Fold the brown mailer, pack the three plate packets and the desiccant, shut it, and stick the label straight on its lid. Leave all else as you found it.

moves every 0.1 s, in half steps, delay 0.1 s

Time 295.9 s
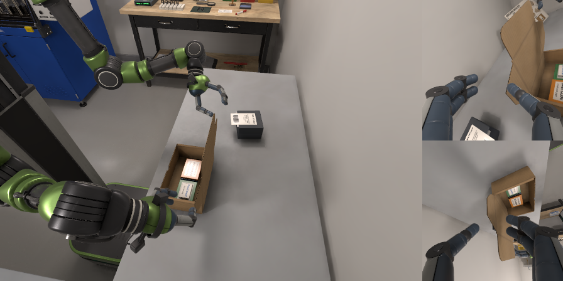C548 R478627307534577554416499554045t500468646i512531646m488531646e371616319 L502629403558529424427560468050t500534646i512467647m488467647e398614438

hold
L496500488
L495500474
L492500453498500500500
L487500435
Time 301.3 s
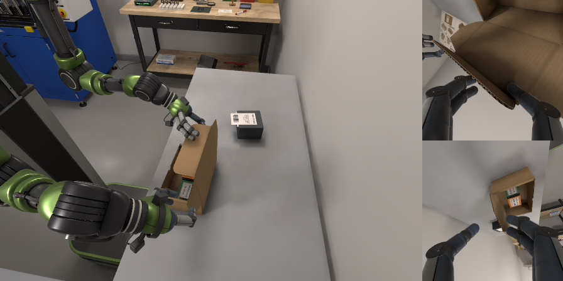C548 R478627307534577554416499554045t500468646i512531646m488531646e371616319 L488632373561529426554553565050t500534646i512467647m488467647e366617439

L511490505481500537500
L511488505479500541500
L511486505478502543500t500500499
L511486507478502543500t500499499i500504499
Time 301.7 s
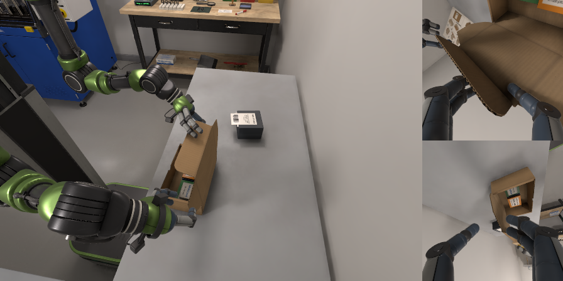C548 R478627307534577554416499554045t500468646i512531646m488531646e371616319 L489631374555533423542569559052t500535646i512464647m488467647e371617436

L511486509478502543500t500499500
L511486509475502542500i500505499
L512488511475500542500
L512488511473498540500
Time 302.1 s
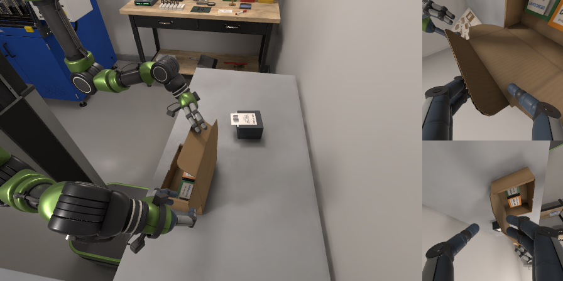C548 R478627307534577554416499554045t500468646i512531646m488531646e371616319 L491629375547534419524584549049t500534646i512468646m488467647e379617433

L512488513473498540500
L511490523477498535500i500499501
L513490535482498531500
L514490557495500521500
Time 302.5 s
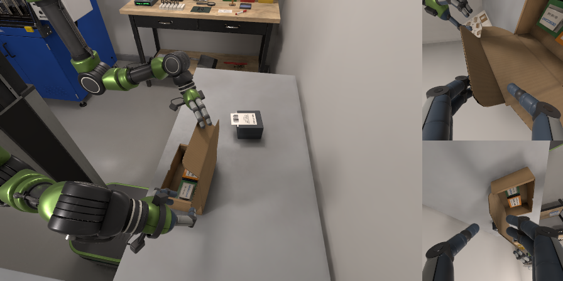C548 R478627307534577554416499554045t500468646i512531646m488531646e371616319 L493627377541532415504593537049t500534646i512468646m488467647e387616433

L512490577504502512500i500499500
L512490591511504505500
L511490595514506502500
L511490583514504500500
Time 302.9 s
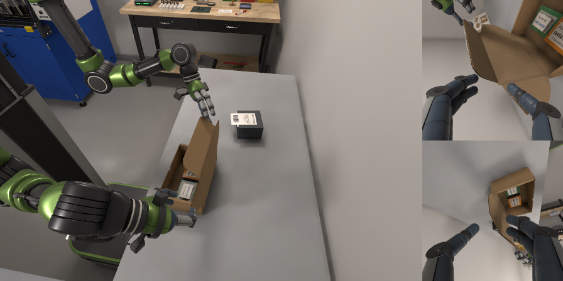C548 R478627307534577554416499554045t500468646i512531646m488531646e371616319 L496626389538536415498593538050t500534646i512467647m488467647e392616434

L507492566512504500500
L504496542
hold
hold
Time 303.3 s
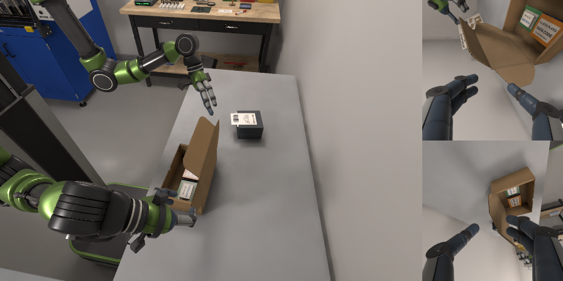C548 R478627308534577554416499554045t500468646i512531646m488531646e371616319 L497625399536541416499590543050t500534646i512467647m488467647e395615435

hold
hold
L498498498501504496500t500499500i500501500m500501500
L496496497503508492500t500495499i500503499m500504499
L495496495504518483500t500499500i500501500m500501500
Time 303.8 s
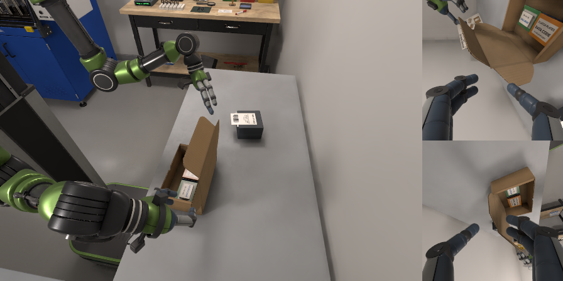C548 R478627307534577554416499554045t500468646i512531646m488531646e371616319 L497625399535541416500590544049t500533646i512467647m488468647e396615436

L493494493505524477500t500499500i500501500m500501500
L491494493508530473500t500501500
L491494493510532470500
L489494493512534468500
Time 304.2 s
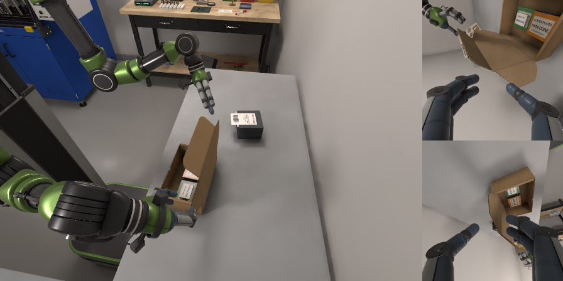C548 R478627307534577554416499554045t500468646i512531646m488531646e371616319 L496624398529540413516587546046t500532645i512469647m488469647e395615436

L491496493512534466500
L491496495512534466500
L492498497514532466500
L492500499514532468500
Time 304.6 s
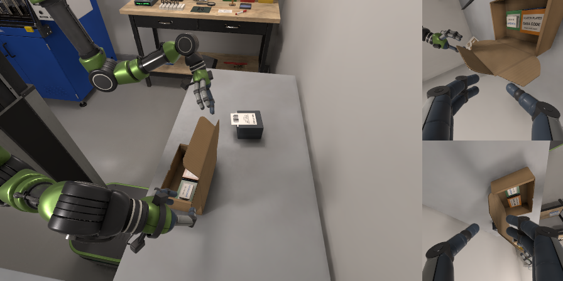C548 R478627307534577554416499554045t500468646i512531646m488531646e371616319 L495624397520541411540579546046t500532645i512469647m488469647e395615435

L492502501516530466500
L494502503516530466500
L495504505518530465500
L497504506518530467500
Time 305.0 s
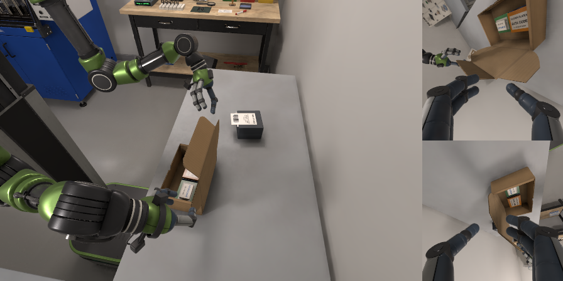C548 R478627307534577554416499554045t500468646i512531646m488531646e371616319 L494624397513546412561566543046t500532645i512469647m488469647e394615435

L499506506520528467500
L501506508520528467500
L501506510521528465500
L502506512521526465500
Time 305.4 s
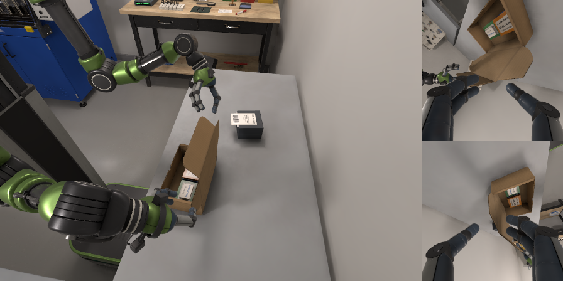C548 R478627307534577554416499554045t500468646i512531646m488531646e371616319 L494626398508553416578549538046t500532645i512469647m488469647e394615435

L504508514521526465500
L506508515524524467500
L508508515524524467500
L510506517526524466500
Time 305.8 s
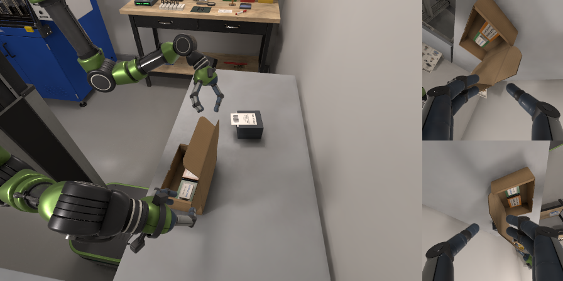C548 R478627307534577554416499554045t500468646i512531646m488531646e371616319 L495627400507562422591529531046t500532645i512469647m488469647e393615435

L512506517526524466500
R499504504500500498500 L515508518526522466500
R499510508500502498500 L516512514524520469500
R501526520499504494500 L514522500521516473500
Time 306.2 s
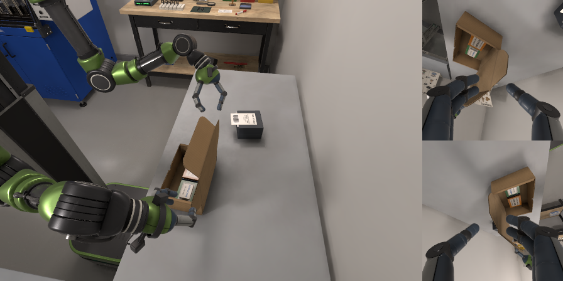C548 R478627308534577554416499554045t500468646i512531646m488531646e371616319 L497629403509571430597508521046t500532645i512469647m488469647e393616435

R504542530497506492500 L514532484515510480500
R509554539497508492500 L510544470509506489500
R512558541497508492500 L509550460
R515554538 L507550461
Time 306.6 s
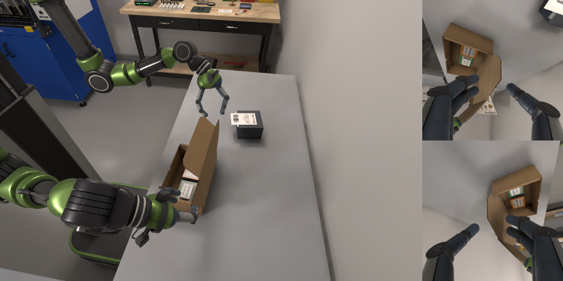C548 R479634312538576552418503557045t500468646i512531646m488531646e367616322 L500634401513575436599496515046t500532645i512469647m488469647e392616435

R517548534 L507544463
R516536526 L504534471
R513526518 L503524477
hold
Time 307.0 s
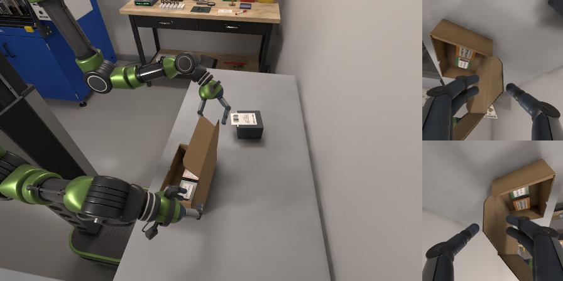C548 R482642317540576551419505558045t500468646i512531646m488531646e364617323 L501641395513576436599496515046t500532645i512469647m488469647e392616434

hold
hold
hold
Rt500504500i500496500m500496500 Lt500496500i500504500m500505500
Rt500505500i500495500 Lt500495500i500505500
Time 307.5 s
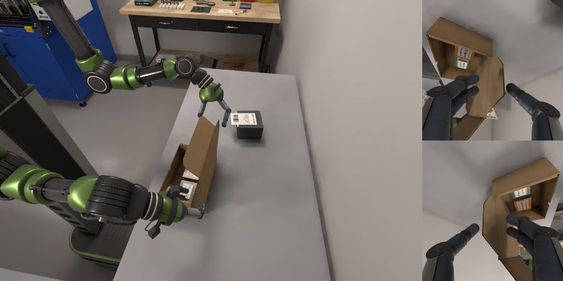C548 R483643318541576551419505558045t500468646i512531646m488531646e364617323 L501643394513576436599496515046t500532645i512469647m488469647e391616434

Rt500505500m500496500 Li500505500m500505500
Rt500505500i500495500m500496500 Lt500495500i500505500m500505500
Rt500505500i500496500m500496500 Lt500495500i500505500m500505500
Rt500505500i500496500m500496500 Lt500495500i500505500m500505500
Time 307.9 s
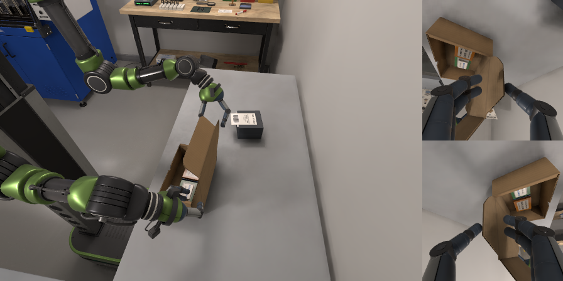C548 R483643318541576551419505558035t500474646i512526646m488526646e364617323 L501643394513576436599496515035t500527645i512474647m488475647e391616434

Rt500505500i500496500m500496500 Lt500495500i500505500m500505500
Rt500505500i500496500m500496500 Lt500495500i500505500m500505500
Rt500505500i500496500m500496500 Lt500496500i500505500m500505500
Rt500505500i500496500m500496500 Lt500495500i500505500m500505500
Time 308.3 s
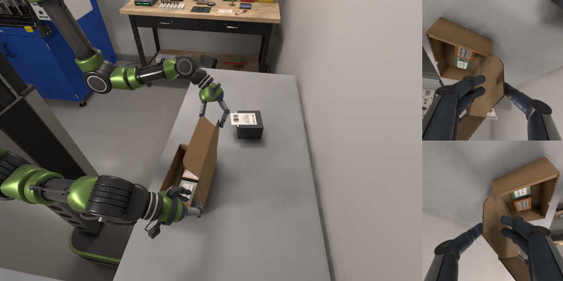C548 R483643318541576551419505558024t500480646i512521646m488521646e364617323 L501643394513576436599496515023t500521645i512480647m488481647e391616434

Rt500505500i500496500m500496500 Lt500501500i500505500m500505500
Rt500505500i500496500m500496500 Li500505500m500505500
Rt500505500i500496500m500496500 Lt500502500i500505500m500506500
Rt500500499i500496500m500496500 Li500505500m500506500
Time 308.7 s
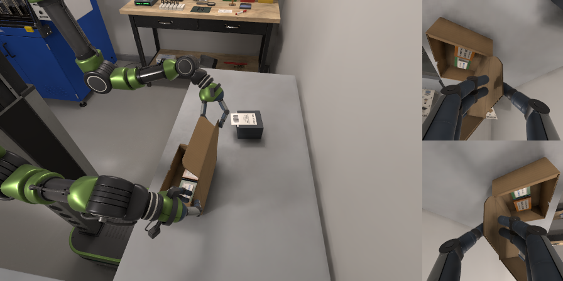C548 R483643318541576551419505558014t500486646i512516646m488517646e364617323 L501643394513576436599496515016t500519645i512486647m488487647e391616434

Ri500496500m500496500 Li500505500m500506500
Ri500496500m500496500 Li500505500m500506500
Rt500499500i500496500m500496500 Li500505500
Ri500495500m500496500 Lt500497499i500502499m500502499
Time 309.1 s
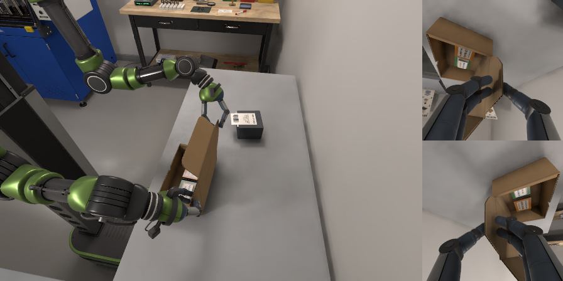C548 R483643318541576551419505558009t500486645i512512646m488512646e364617323 L501643394513576436599496515010t500520645i512492647m488494647e391616434

Rt500499500i500495500m500496500 Lt500492498i500504498m500505497
Ri500495500m500496500 Lt500488496i500507497m500508496
Ri500496500m500496500 Lt500488495i500508496m500510495
Rt500502499i500499499m500499499 Lt500490496
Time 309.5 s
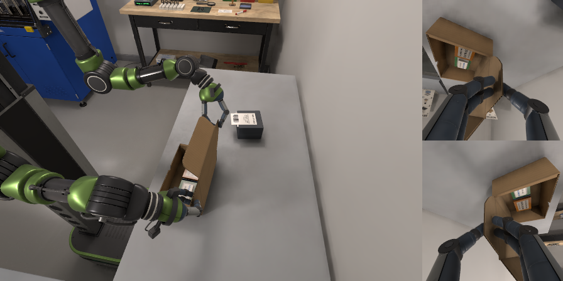C548 R483643318541576551419505558005t500485645i512506647m488508646e364617323 L501643394513576436599496515002t500516644i512497645m488496646e391616434

Rt500507498i500497498m500497498 L498498500m500512495
Rt500512495i500494496m500494496 Li500503499
Rt500512495i500493496m500492496
Rt500510496i500494497m500491496
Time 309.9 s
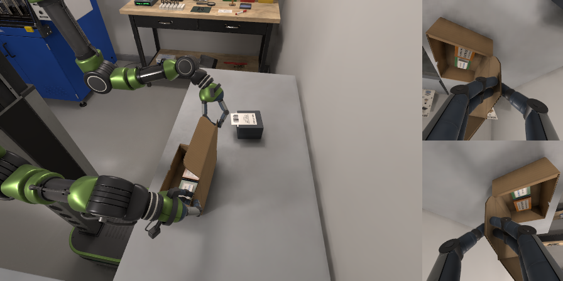C548 R483643318541576551419505558000t500488644i512503645m488506646e364617323 L501643394513576436599496515000t500514644i512500644m488496646e391616434

hold
R496498501 L496498501
R494498503 L492498501
R492498503 L490498499
R490498503 L490498499
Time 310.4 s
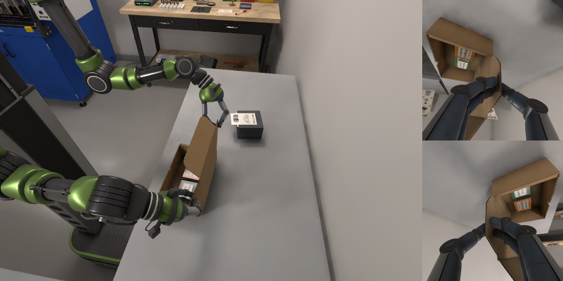C548 R483643318541576551419505558000t500488644i512503644m488506645e364617324 L501643394513576436599496515000t500515644i512500644m488496646e391616434

R491498505 L490498499
L490498499
R495498505 L490498499
hold
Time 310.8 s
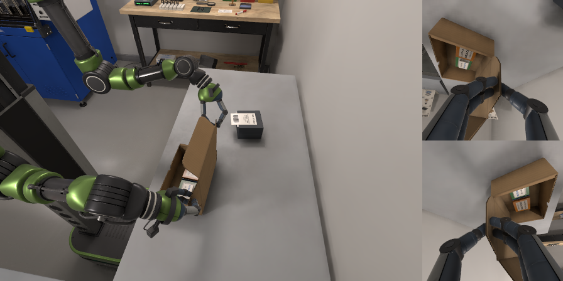C548 R482643318541576551419505558000t500488644i512503644m488505645e363617324 L500643394513576436599496515000t500515644i512500644m488497646e390616434

R496498503
hold
hold
R497498504502504500500 L496498499500494500500
R493498507502512502500 L492498497498488502500t500491497i500504498m500510495
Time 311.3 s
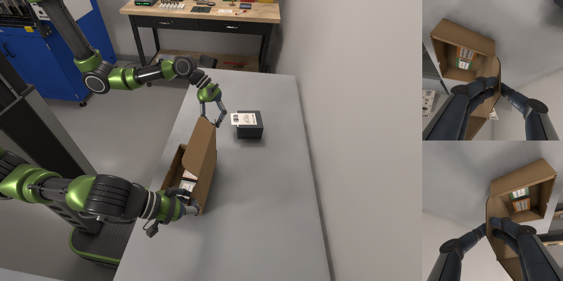C548 R482643319541576551419505558000t500488644i512503644m488505645e363617324 L499643394513576436599496515000t500515644i512500644m488497646e389616434

R489498512504522503500 L485498496497478504500
R486498514507532505500 L481500492495468507500
R482500519509540505500 L477500491495460509500
R483500521511544505500 L474500489493456509500
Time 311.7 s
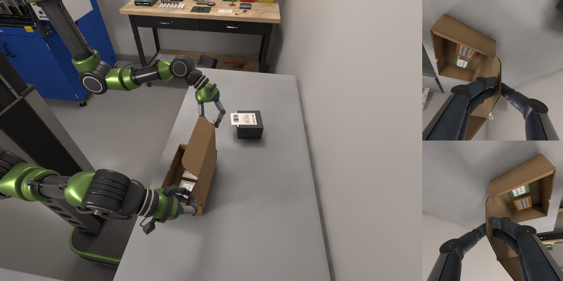C548 R481643319544576548424502565000t500488644i512503644m488505645e360617325 L498643394517575437597498524000t500515644i512500644m488497646e386617434

R483500524511546505500 L474500487493454509500
R483500524512548502500 L474500485491452509500
R485502526512548502500 L476502483489452510500
R485502526514548500500m500494498 L476502483487452508500
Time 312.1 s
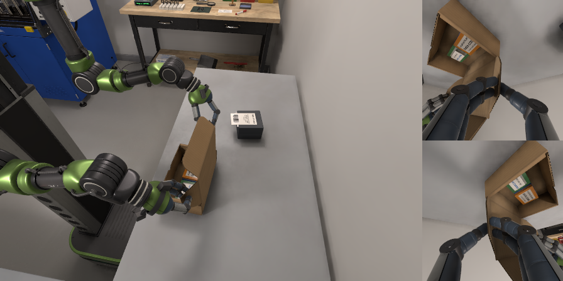C548 R478643322553575541443496582000t500488644i512503644m488504645e355617326 L495643393529574440588504547000t500515644i512500644m488498646e380617434

R488502528514546500500 L475504481487454506500
R488504528514546498500 L477504481487454506500
R490504528514546496500 L479504481486454504500
R492504527514546496500 L479506479484454504500
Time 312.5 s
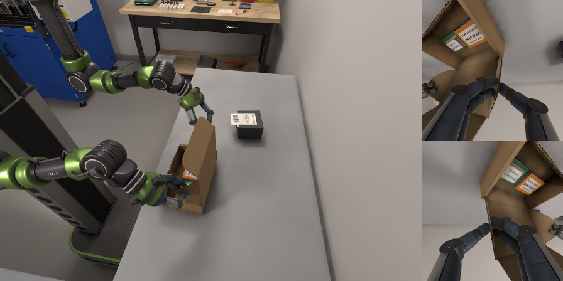C548 R476643326562572531465490593000t500488644i512503645m488504645e351617326 L491643390541572444573511567000t500514644i512500644m488498646e375617435

R492506527513544494500 L481506478484454500500
R491508525513544492500t500508497i500492497m500494497 L479508479486454498500
R489510526511544488500 L479510481487456496500
R489512526508544487500 L479512481487456492500
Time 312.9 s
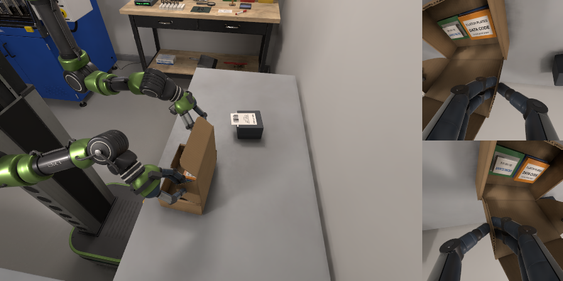C548 R475644329570568520488483598000t500489644i512504645m488504646e350617325 L488644387554568450554517582000t500514644i512500644m488498646e372617436

R483516524506540481500 L476516485486462486500
R479522523502534473500 L472522490485466478500
R470530520499524466500 L467530494484474470500
R466538519497516460500 L464538499483482462500t500493498i500505497
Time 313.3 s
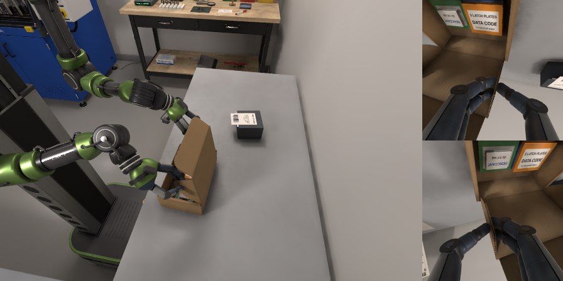C548 R473645333579561505509480598000t500489644i512503645m488505646e348617324 L485645385568561459536520591000t500514644i512500644m488497646e369617439

R462546515494510456500 L462544503484490458500
R463550513492504455500 L464550505486496455500
R465554511490500453500 L469552506488502453500
R469556508488494455500 L471554508490506453500
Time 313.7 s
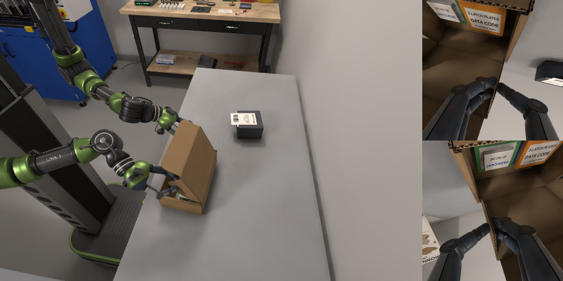C548 R468651335591541497512480597000t500489644i512503645m488505646e341616320 L479651386583541462533520592000t500514644i512500644m488497646e362616446

R474556503486490457500 L475552507494510454500
R478552501483486464500 L479550509497512460500
R484542498484486472500 L485540506502512467500
R488532500485488482500 L491528505503512477500
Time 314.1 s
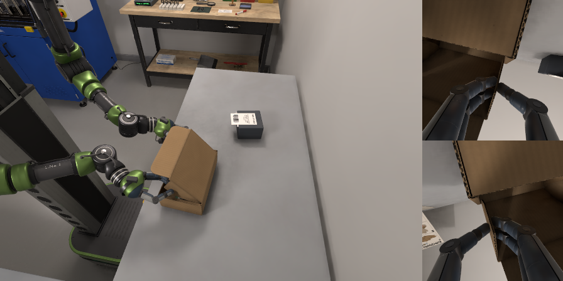C548 R464658335598518498505485599000t500489644i512503645m488505646e338615317 L475658387589518457541514590000t500514644i512500644m488497646e359615449

R494520499490492489500i500491495m500493496 L495516505
hold
hold
Li500507496
